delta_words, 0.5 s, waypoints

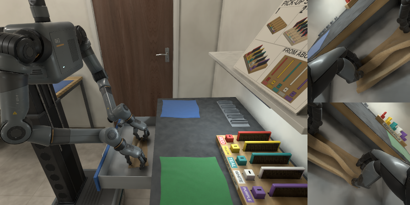R -126 677 653, 0 100 0, 100 0 -5, 42, tips 17 18 124, 26 76 125, 6 76 125, -15 76 121. L -109 677 850, 0 100 0, -100 0 4, 12, tips 17 -35 122, 25 -63 124, 6 -63 124, -14 -59 121. Base. Camera 1379, -2 45 89, 100 5 0

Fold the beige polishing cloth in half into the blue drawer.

R up 15 near 1 tipaway 0 close 22t501513498i500491499m500495499r501491500 L left 2 up 15 away 1 tipaway 0 open 17t500511502i500494500m500494501r499490500 B500500500
